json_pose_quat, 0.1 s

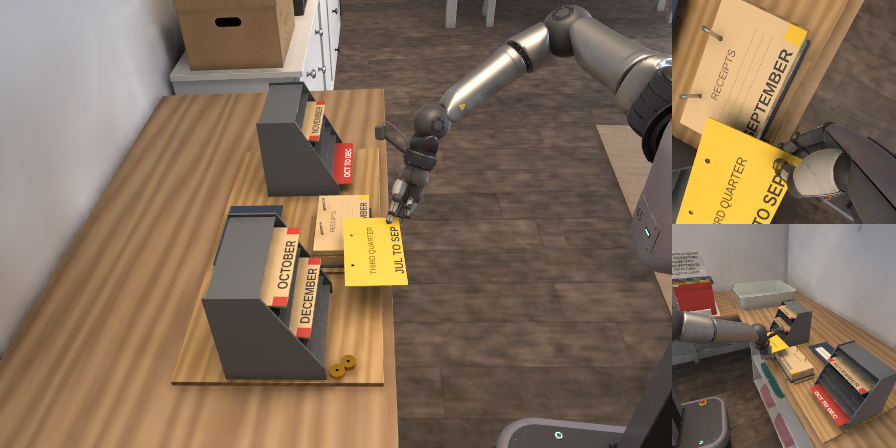R 490 -195 868, 35 85 -39, -3 -40 -91, 0, tips 16 49 98, 21 56 106, 5 55 107, -8 32 49. Base. Camera 426 648 1561, 15 -76 -64, -99 -15 -6
{"arm": {"position": [0.490, -0.195, 0.868], "rotation": [0.535, -0.826, 0.110, -0.140], "gripper": 0.000, "thumb": [0.016, 0.049, 0.098], "index": [0.021, 0.056, 0.106], "middle": [0.005, 0.055, 0.107], "ring": [-0.008, 0.032, 0.049]}, "base": [0.000, 0.000, 0.000]}

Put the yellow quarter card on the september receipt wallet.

{"arm": {"position": [0.491, -0.195, 0.868], "thumb": [0.018, 0.064, 0.087], "index": [0.018, 0.042, 0.101], "middle": [0.005, 0.046, 0.103]}, "base": [0.003, -0.054, 0.000]}
